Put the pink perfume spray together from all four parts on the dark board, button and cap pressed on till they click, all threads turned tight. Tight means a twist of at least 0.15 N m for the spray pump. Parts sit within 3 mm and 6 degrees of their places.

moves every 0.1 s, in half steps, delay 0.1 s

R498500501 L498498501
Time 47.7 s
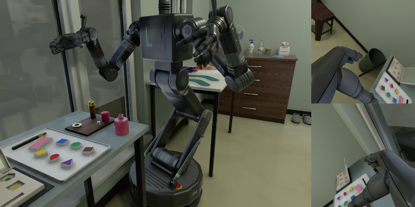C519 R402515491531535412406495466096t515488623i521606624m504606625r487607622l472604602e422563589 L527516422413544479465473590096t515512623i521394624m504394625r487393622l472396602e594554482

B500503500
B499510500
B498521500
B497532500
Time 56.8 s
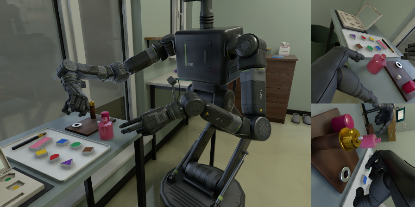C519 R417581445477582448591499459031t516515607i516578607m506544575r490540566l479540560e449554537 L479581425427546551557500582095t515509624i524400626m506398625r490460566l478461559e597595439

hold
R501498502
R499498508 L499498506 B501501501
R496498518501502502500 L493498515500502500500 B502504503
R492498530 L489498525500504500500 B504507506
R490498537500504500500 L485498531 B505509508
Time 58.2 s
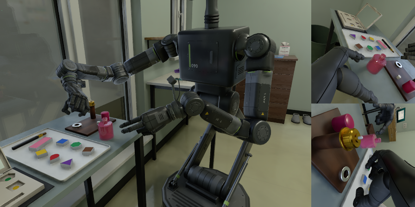C519 R416581445477582448591499459031t516515607i516578607m506544575r490540566l479540560e449555536 L479581426427546551557500582095t515509624i524400626m506398625r490460566l478461559e596598438

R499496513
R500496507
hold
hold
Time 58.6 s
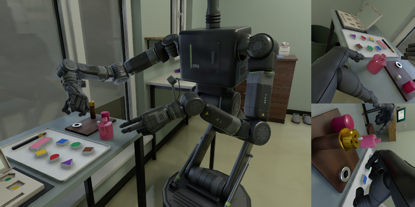C519 R417581445477582448591500459031t516515607i516578607m506544575r490540566l479540560e449555536 L479581426427546550556500583095t515509624i524400626m506398625r490460566l478461559e596598438

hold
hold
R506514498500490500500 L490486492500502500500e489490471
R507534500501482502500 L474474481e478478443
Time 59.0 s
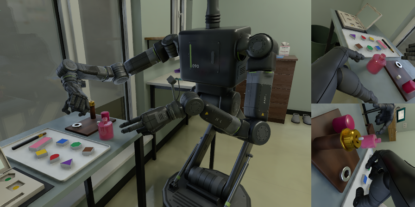C519 R416581445477582448591500459031t516515607i516578607m506544575r490540566l479540560e449555537 L479581426427546550556500583095t515509624i524400626m506398625r490460566l478461559e596598438

R506552498501484502500 L449476464501506502500e466460413
R504556500 L438490454501506502500e457456421
R504546500 L445506459500506500500
R503528501 L466516472498504501500
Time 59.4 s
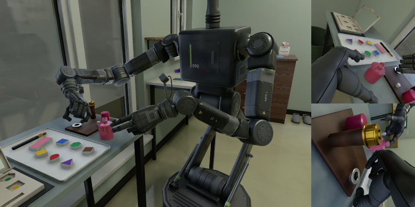C519 R417590445481582446594500467031t516515607i516578607m506544575r490540566l479540560e450557534 L471578420428545553559499581095t515509624i524400626m506398625r490460566l478461559e590592424

R501510502 L485514488
hold
R503500501500500500500
hold
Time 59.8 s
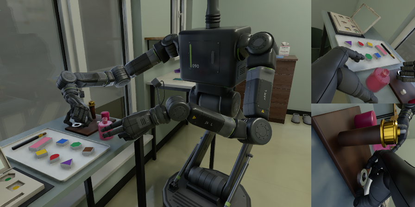C519 R417594445481582446594500467030t515516607i516578607m506544575r490540566l479540560e451558534 L466580416429545554561500580095t515509624i524400626m506398625r490460566l478461559e587589421

hold
Rt502505499i501494500
Rt502511499i501489500
Rt502512499i501488500
Rt500501500i500499500m500500499
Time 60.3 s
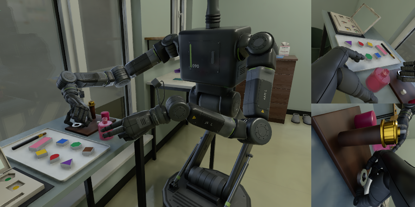C519 R417594445481582446594500467024t516520606i516574607m506544575r490540566l479540560e451558534 L466580416429545554560500580095t515509624i524400626m506398625r490460566l478461559e587590422

Rt500500499i500499499m500500497r500501498l500500498
Rr500500497
Rt500502499i500497499m500500497l501500497
Rt500503500i500496500m500500497r500500497
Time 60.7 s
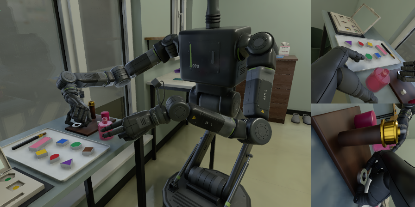C519 R417594445481582446594500467021t517522606i517572607m506544572r490540564l479540558e451558534 L466580416429545554560500580095t515509624i524400626m506398625r490460566l478461559e587590422

R503494501m500500497r500500497l501500498
R503488501t500503500m500500497l500500498
R503476501t501504499i501496499m500500497r500500497l500500498
R504462500500502500500t500503499i500497499m500500497r499501498l500500498
